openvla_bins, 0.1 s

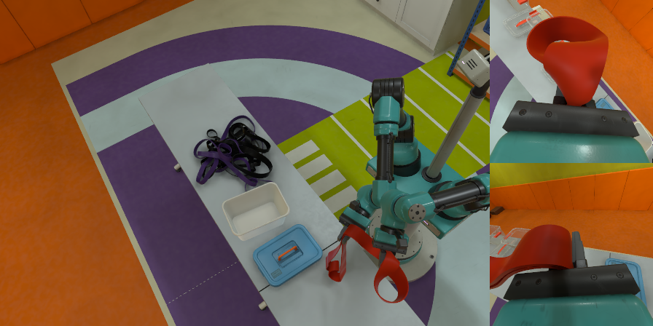R 339 262 1395, -61 75 -24, -77 -50 40, 7. L 424 309 1219, -17 98 8, -95 -19 23, 11. Camera 1805, -10 -53 -84

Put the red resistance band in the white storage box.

128 123 126 128 129 129 15 130 134 137 141 130 125 18
